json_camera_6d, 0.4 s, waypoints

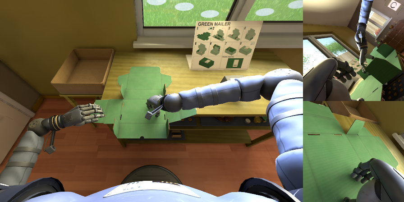R 10 56 659, -1 58 81, -56 -68 48, 46, tips 15 18 124, 21 79 126, 4 78 125, -12 80 122, -27 82 109. L -252 78 573, 66 2 75, -67 46 58, 51, tips 15 -14 124, 21 -80 125, 4 -80 125, -12 -80 122, -28 -82 109. Base. Head 0 54. Camera 585, 0 -58 -81
{"right": {"position": [0.010, 0.056, 0.659], "rotation": [-0.827, 0.453, -0.332, -0.562, -0.675, 0.478], "gripper": 0.046, "thumb": [0.015, 0.018, 0.124], "index": [0.021, 0.079, 0.126], "middle": [0.004, 0.078, 0.125], "ring": [-0.012, 0.080, 0.122], "little": [-0.027, 0.082, 0.109]}, "left": {"position": [-0.252, 0.078, 0.573], "rotation": [0.328, 0.890, -0.318, -0.672, 0.456, 0.583], "gripper": 0.051, "thumb": [0.015, -0.014, 0.124], "index": [0.021, -0.080, 0.125], "middle": [0.004, -0.080, 0.125], "ring": [-0.012, -0.080, 0.122], "little": [-0.028, -0.082, 0.109]}, "base": [0.000, 0.000, 0.000], "head": [0.001, 0.950]}

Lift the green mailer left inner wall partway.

{"right": {"position": [0.013, 0.064, 0.667], "rotation": [-0.829, 0.454, -0.327, -0.560, -0.667, 0.492], "gripper": 0.049, "thumb": [0.015, 0.016, 0.125], "index": [0.021, 0.079, 0.126], "middle": [0.004, 0.079, 0.125], "ring": [-0.012, 0.080, 0.122], "little": [-0.027, 0.081, 0.109]}, "left": {"position": [-0.328, 0.066, 0.602], "rotation": [0.326, 0.889, -0.320, -0.676, 0.456, 0.579], "gripper": 0.051, "thumb": [0.016, -0.013, 0.124], "index": [0.021, -0.080, 0.125], "middle": [0.004, -0.079, 0.126], "ring": [-0.012, -0.080, 0.122], "little": [-0.027, -0.081, 0.109]}, "base": [0.000, 0.000, 0.000], "head": [0.002, 0.949]}
